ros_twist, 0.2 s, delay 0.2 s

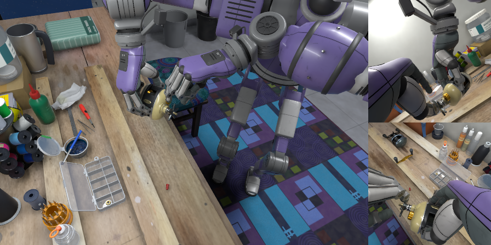R 427 -312 160, -27 47 -84, 87 -24 -42, 37, tips 16 27 122, 24 74 125, 5 83 126, -10 43 56. L 441 -252 200, 27 -33 -90, -60 67 -43, 13, tips 15 -27 124, 15 -66 125, 6 -44 74, -10 -40 66. Camera 821 -125 579, -63 -18 -75, -34 94 6

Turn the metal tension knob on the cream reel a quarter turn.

right_twist: {linear: {x: 0.003, y: 0.004, z: 0.010}, angular: {x: 0.00, y: -0.01, z: -0.06}}
right_gripper: {position: 0.022}
right_thumb: {thumb_x: -0.001, thumb_y: -0.018, thumb_z: 0.012}
right_index: {index_x: 0.000, index_y: 0.009, index_z: 0.004}
right_middle: {middle_x: 0.001, middle_y: 0.008, middle_z: 0.003}
right_ring: {ring_x: 0.000, ring_y: 0.000, ring_z: 0.000}
left_twist: {linear: {x: 0.004, y: 0.004, z: 0.008}, angular: {x: 0.00, y: 0.02, z: 0.02}}
left_gripper: {position: 0.013}
left_thumb: {thumb_x: 0.000, thumb_y: 0.000, thumb_z: 0.000}
left_index: {index_x: 0.000, index_y: 0.000, index_z: 0.000}
left_middle: {middle_x: 0.000, middle_y: 0.000, middle_z: 0.000}
left_ring: {ring_x: 0.000, ring_y: 0.000, ring_z: 0.000}
